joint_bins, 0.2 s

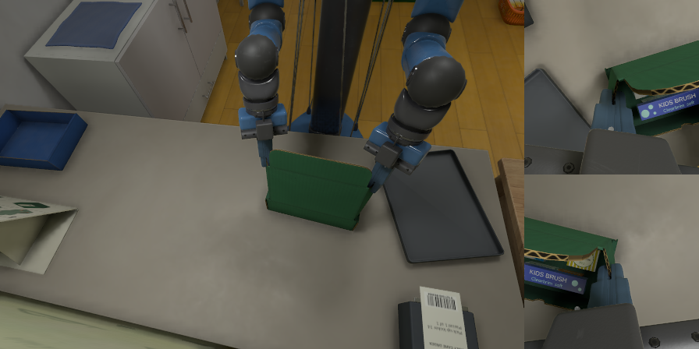R joints -13 13 106 1 -97 -9, 564 -105 189, 37 9 -93, 37 -93 5, 2. L joints -7 14 104 6 -97 -21, 578 133 190, 35 -14 -92, -49 -87 -5, 2. Torso joints 757. Base. Camera 877 20 719, -45 -20 -87, -26 96 -9

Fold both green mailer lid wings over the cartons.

120 123 132 116 134 161 10 121 122 134 118 134 160 9 128 128 128 128
